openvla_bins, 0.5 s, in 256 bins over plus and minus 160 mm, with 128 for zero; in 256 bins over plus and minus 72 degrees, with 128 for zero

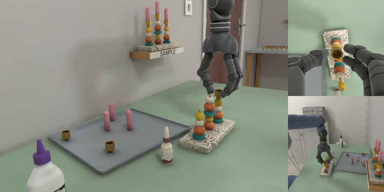R 238 -23 810, 5 96 27, 68 16 -71, 32, tips 0 -28 177, 15 26 178, -15 27 179. Base. Camera 343, -4 -96 -27

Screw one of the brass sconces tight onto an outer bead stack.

129 128 128 128 127 128 36 128 133 128 128 123 128 128 123 128 128 128 128
